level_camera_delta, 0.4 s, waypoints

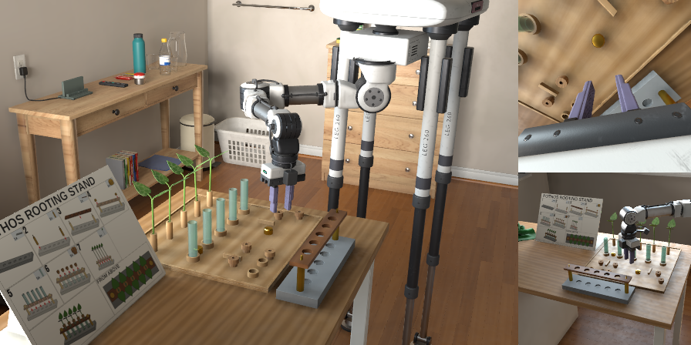R 70 664 1513, -4 100 0, 86 3 50, 34. Base. Camera 775, 1 35 94, 100 -2 0

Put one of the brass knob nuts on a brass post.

R471542545500470496500 B500500500
